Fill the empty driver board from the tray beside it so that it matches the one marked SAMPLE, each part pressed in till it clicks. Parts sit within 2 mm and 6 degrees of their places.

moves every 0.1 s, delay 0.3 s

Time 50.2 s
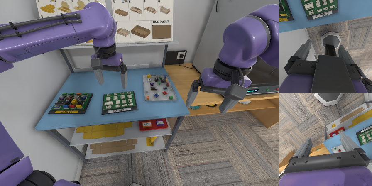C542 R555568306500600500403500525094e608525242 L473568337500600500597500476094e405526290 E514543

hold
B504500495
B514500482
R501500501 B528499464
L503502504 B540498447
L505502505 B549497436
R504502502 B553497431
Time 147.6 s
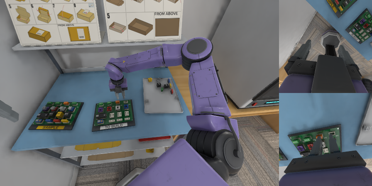C547 R478625359500600500600500510026e555544336 L401567281500600500582500557094e392525198 E465548

R562501524500506500500
R562501524500506499500
R562501524499506499500
R562501524500506499500
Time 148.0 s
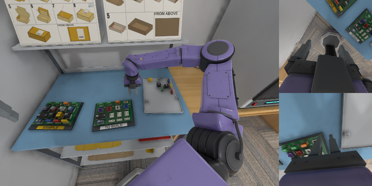C547 R495625365500600500600500504026e572547333 L401567281500600500582500557094e392525198 E465548

R562501524500506499500
R562502524500507499500
R562503524500507499500
R557507522500507499500
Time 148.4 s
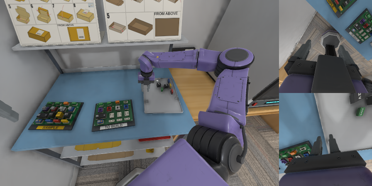C547 R515625373499600500600501498026e586552328 L401567281500600500582500557094e392525198 E465548

R549512519500506499500
R536515514500506499500
R523515509500506499500
R512512505500505499500
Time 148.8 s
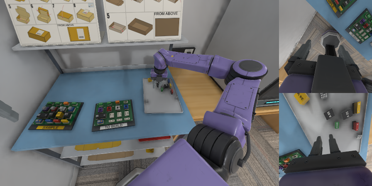C547 R534626380499600500600501490026e596560323 L401567281500600500582500557094e392525198 E465548

hold
hold
hold
hold
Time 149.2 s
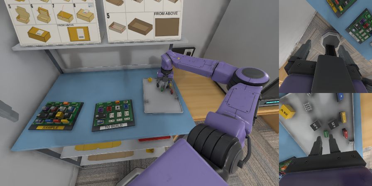C547 R541630383500600500599500484026e598564321 L401567281500600500582500557094e392525198 E465548

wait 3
R500506500500501500500
R500511499501502500500
R500516499
R500516500
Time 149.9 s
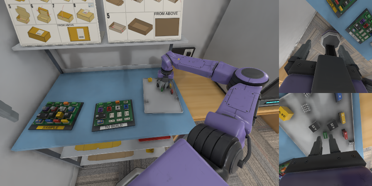C547 R542631383500600500599500483026e598564322 L401567281500600500582500557094e392525198 E465548

R500514500
R500510500
R500505500
hold
